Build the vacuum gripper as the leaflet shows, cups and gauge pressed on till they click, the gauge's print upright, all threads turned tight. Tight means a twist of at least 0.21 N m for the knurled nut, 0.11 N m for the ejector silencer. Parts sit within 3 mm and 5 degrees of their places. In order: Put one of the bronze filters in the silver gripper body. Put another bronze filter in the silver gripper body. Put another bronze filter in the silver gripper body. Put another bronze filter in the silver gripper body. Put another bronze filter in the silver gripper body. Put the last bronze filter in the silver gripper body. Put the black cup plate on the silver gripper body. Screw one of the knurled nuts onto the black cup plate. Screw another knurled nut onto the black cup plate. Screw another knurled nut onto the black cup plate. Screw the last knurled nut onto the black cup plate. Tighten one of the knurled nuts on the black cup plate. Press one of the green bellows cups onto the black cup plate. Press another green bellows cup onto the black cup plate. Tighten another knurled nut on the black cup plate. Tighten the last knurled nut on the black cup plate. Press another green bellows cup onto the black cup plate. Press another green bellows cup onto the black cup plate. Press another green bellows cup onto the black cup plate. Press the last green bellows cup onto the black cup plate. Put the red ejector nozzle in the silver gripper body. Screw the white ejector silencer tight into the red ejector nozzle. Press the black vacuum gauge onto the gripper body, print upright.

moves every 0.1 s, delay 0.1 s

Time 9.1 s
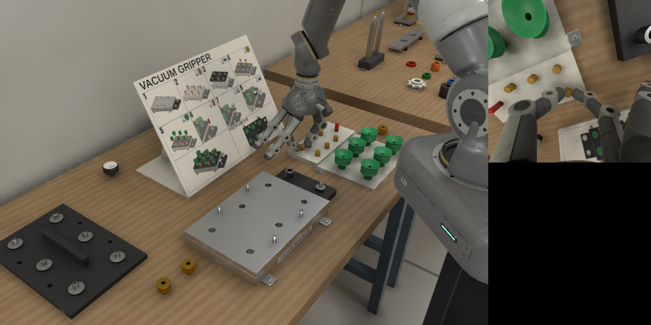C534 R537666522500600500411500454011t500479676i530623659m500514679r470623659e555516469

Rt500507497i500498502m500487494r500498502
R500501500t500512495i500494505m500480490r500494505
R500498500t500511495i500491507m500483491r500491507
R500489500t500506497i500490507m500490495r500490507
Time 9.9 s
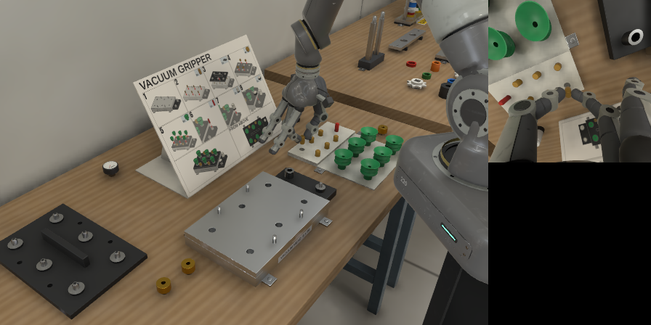C534 R536657521500600500411500455009t500480675i530606672m500513678r470606672e556510464

R474476458499504500500t500507497m500488495
R471486453499505500500t500508497m500486494
R470493451499506500500t500510496i500505497m500484493r500505497
R469497450499506500500t500511496m500482492
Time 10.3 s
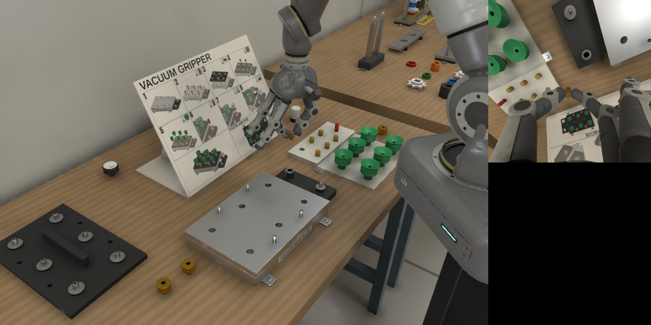C534 R526646504499600500408500460009t500480675i530603673m500512678r470603673e553499449

R469499450500505500500t500512495m500481491
R469500450500505500500
R469500450499505500500
R469500450499505500500
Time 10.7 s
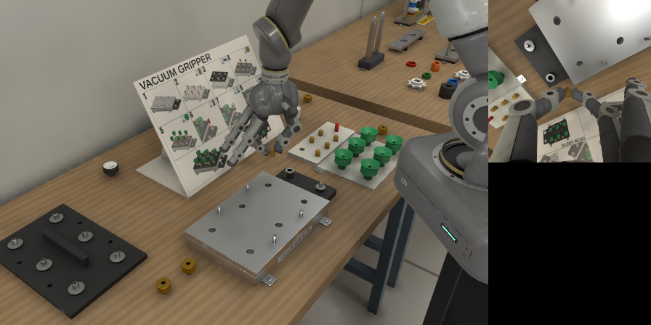C534 R512646482500600501405500469008t500481675i530608671m500512678r470608671e547496436

R469500450499505500500
R469500450499505500500
R470501450500506500500
R470504451500505500500
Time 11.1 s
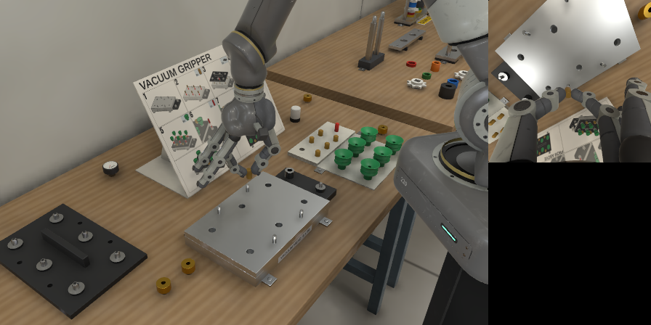C534 R498646459500600500403500477008t500481675i530608670m500512678r470608670e540495424

R471507453499505500500
R475511460499504501500
R480514467500503501500
R486515477500502500500
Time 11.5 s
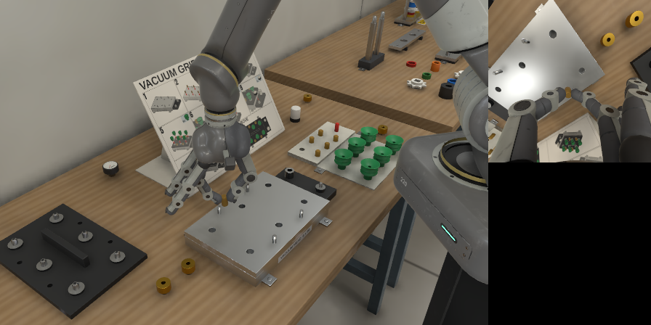C534 R485649439500600500401500484008t500481675i530608670m500512678r470608670e533497413

R491514486499502500500
R496509494499501501500t500509497m500484493
Rt500505498i500499500m500490496r500499500
Rt500504499m500492497
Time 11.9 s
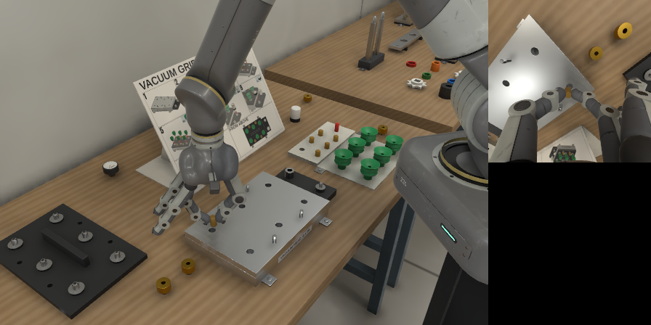C534 R481655432500600500401500487008t500481675i530608670m500512678r470608670e527501410

hold
Ri500496502r500496502
R499502500500500503500i500494503r500494503
R498504500500500505500
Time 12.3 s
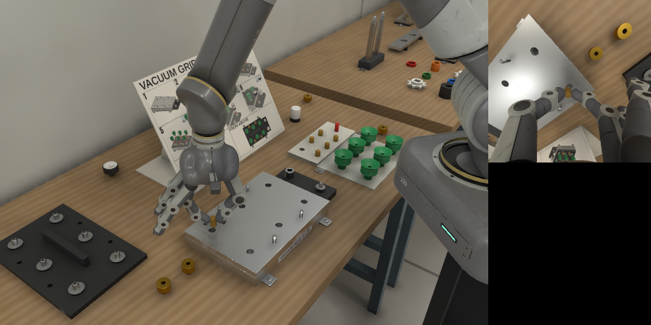C534 R481655432499600499401499487009t500480675i530606671m500512678r470606671e527501410

R499504500i500495503r500495503
R500504500500500501500i500495502r500495502
R500504500
R501504500
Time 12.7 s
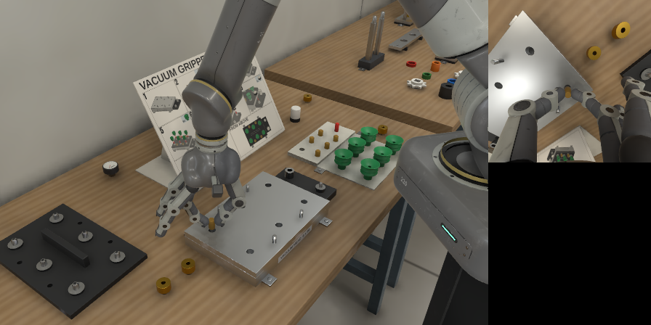C534 R480657432495600500401495487009t500480675i530599675m500512678r470599675e528501412

R500504500i500497501r500497501
R500505500
R500504500
R500504500
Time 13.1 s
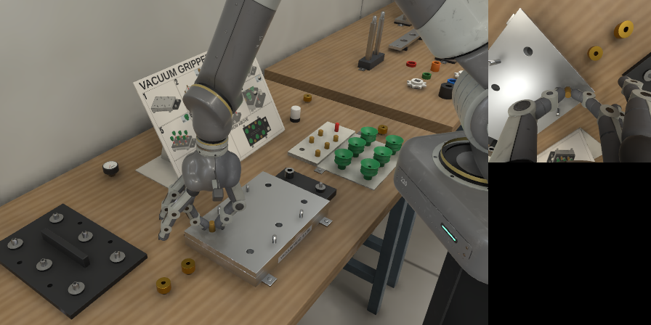C534 R480659432495600500401495487009t500480675i530595676m500512678r470595676e526502413

hold
R500500500t500506498m500491496
Rt500507498m500490496
hold
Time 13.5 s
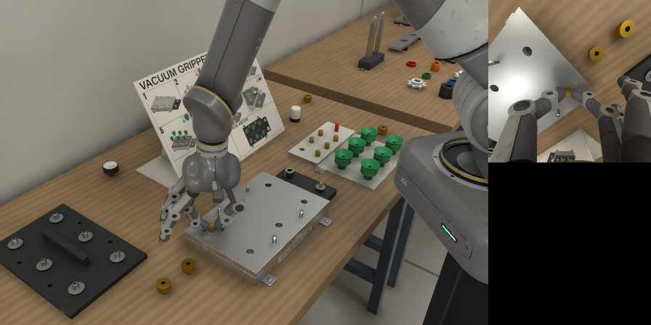C534 R480659432495600500401495487009t500480675i530594676m500512678r470594676e526503413

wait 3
Rt500505498m500492497
R500500500500499500500t500502499m500497499
Rt500499500m500501500
Rt500498500m500502500
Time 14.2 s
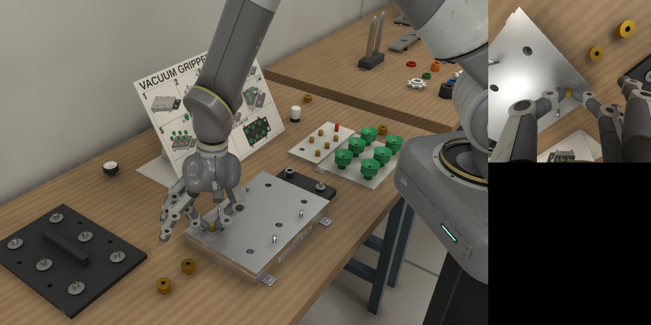C534 R480659432495600500401495487009t500480675i530594676m500513678r470594676e526503413

Rt500496500m500503500
R500498500t500495500m500504499
R501489501t500488500i500514493m500513499r500514493
R504480504t500492500i500517491m500512500r500517491
